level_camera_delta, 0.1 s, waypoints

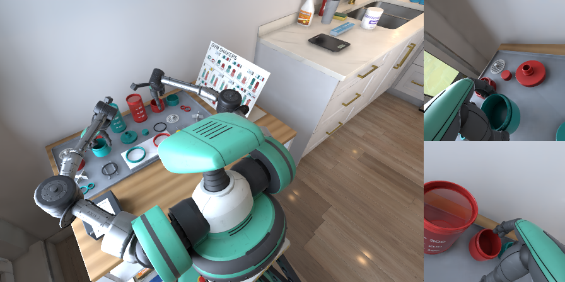R -298 707 895, 1 100 -1, -39 1 92, 94, tips 15 -8 124, 24 101 125, 6 101 126, -10 40 66, -22 39 59. L -500 708 600, 1 100 0, 99 -1 13, 65, tips 15 -8 124, 24 -88 125, 6 -87 125, -10 -41 57, -22 -41 51. Base. Camera 786, -1 75 66, 100 2 0

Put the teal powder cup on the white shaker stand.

R495495510500489500500t500500500i500500500m500500500r500500500l501500500 L515490500500500500486t501466494i499516499m500519496r500499500l500500500 B500501500
